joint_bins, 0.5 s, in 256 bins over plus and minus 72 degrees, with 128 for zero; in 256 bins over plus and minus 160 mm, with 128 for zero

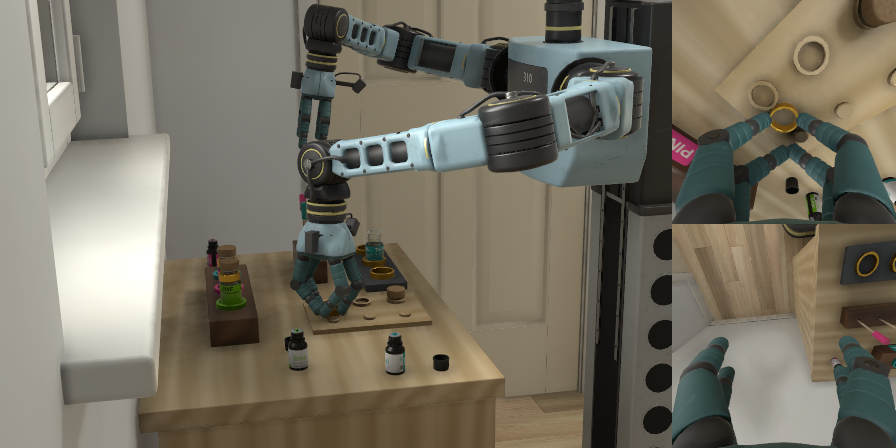R joints 99 58 -82 111 92 -98 -32, 468 -233 202, 17 -1 -99, 9 100 0, 112, tips 19 -66 131, 19 66 131, -19 66 131, -19 -66 131. L joints 90 48 -102 95 83 -79 9, 513 237 24, 6 8 -99, -77 63 0, 24, tips 19 20 130, 19 -20 130, -19 0 124, -19 11 127. Torso joints 624. Base. Camera 684 1573 522, -14 -95 -26, -99 15 -3

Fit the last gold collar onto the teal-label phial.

128 128 128 129 128 128 128 255 128 128 128 128 128 128 128 128 128 128 128 128 138 121 130 145 129 117 147 21 128 128 128 128 128 128 128 128 128 128 128 128 128 128 128 128
